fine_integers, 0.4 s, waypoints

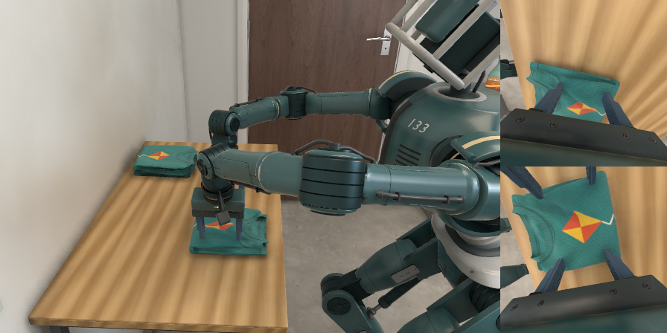R 523 -55 814, 0 21 -98, 100 -1 -1, 73. L 521 70 812, 0 -19 -98, 100 -1 0, 73. Base. Camera 434 819 1373, 2 -89 -46, -100 -3 1
52350,-5526,81386,-21202,-21008,-2139,7317,52134,7042,81227,21306,21110,-1972,7300,0,0,0

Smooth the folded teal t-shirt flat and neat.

52350,-5526,79186,-21221,-21032,-2154,7617,52134,7042,79027,21303,21112,-1905,7600,17,1,0
